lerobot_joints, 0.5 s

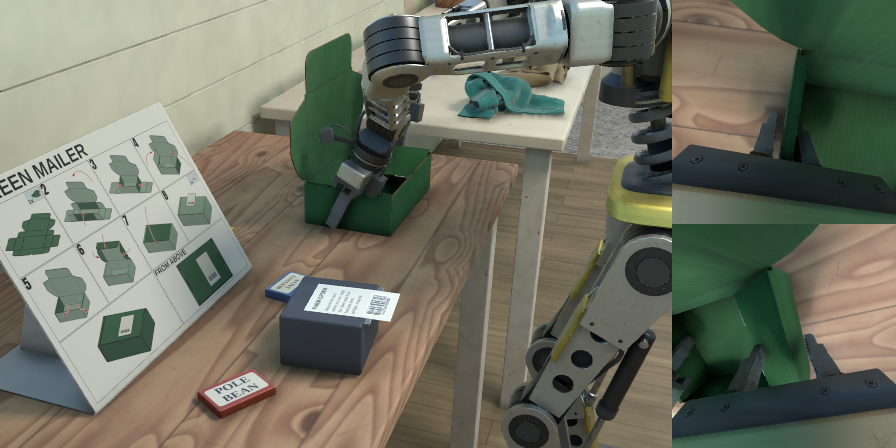R joints 79 35 -102 93 82 -60 61, 469 -106 68, 8 21 -97, -3 -98 -21, 55. L joints 85 26 -123 96 51 -57 87, 490 132 21, 41 8 -91, -4 -99 -11, 21. Torso joints 436. Base. Camera -26 1405 612, 35 -85 -40, -93 -38 0
{"right_j1.pos": 79.3, "right_j2.pos": 35.0, "right_j3.pos": -101.7, "right_j4.pos": 92.7, "right_j5.pos": 82.2, "right_j6.pos": -60.0, "right_j7.pos": 61.2, "right_grip.pos": 50, "left_j1.pos": 84.9, "left_j2.pos": 25.9, "left_j3.pos": -123.0, "left_j4.pos": 95.8, "left_j5.pos": 50.7, "left_j6.pos": -57.2, "left_j7.pos": 87.5, "left_grip.pos": 19, "t1.pos": 435.9, "forward.pos": 0.0, "left.pos": 0.0, "turn_left.pos": 0.0}

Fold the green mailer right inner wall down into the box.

{"right_j1.pos": 79.0, "right_j2.pos": 29.6, "right_j3.pos": -109.3, "right_j4.pos": 97.7, "right_j5.pos": 53.5, "right_j6.pos": -63.4, "right_j7.pos": 84.6, "right_grip.pos": 50, "left_j1.pos": 82.9, "left_j2.pos": 25.3, "left_j3.pos": -124.3, "left_j4.pos": 94.1, "left_j5.pos": 47.9, "left_j6.pos": -57.1, "left_j7.pos": 89.0, "left_grip.pos": 18, "t1.pos": 434.6, "forward.pos": 0.0, "left.pos": 0.0, "turn_left.pos": 0.0}
